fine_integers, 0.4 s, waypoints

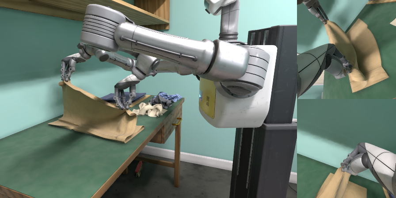R 774 -231 1035, 28 25 -93, 90 -41 16, 0, tips 17 40 135, 26 53 135, 10 56 136, -11 51 131. L 460 -86 925, 9 24 -97, -93 36 0, 0, tips 17 -39 134, 26 -52 135, 8 -52 136, -11 -52 132. Base. Camera 343 752 1171, 1 -97 -25, -100 -1 -1
77362,-23099,103519,-25219,-16762,-5826,0,1672,4021,13542,2571,5320,13545,957,5622,13556,-1115,5134,13114,46009,-8587,92531,-16522,24095,2169,0,1663,-3865,13363,2578,-5204,13507,753,-5240,13597,-1106,-5179,13154,0,0,0

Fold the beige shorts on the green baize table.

77369,-23085,103572,-25212,-16765,-5839,0,2337,8782,10786,1775,2756,12112,587,4341,12839,-1115,5142,13098,46105,-8546,92653,-16523,24081,2164,0,2262,-8054,11113,1791,-2784,12181,530,-3847,12786,-1107,-5173,13155,-4,-4,-3
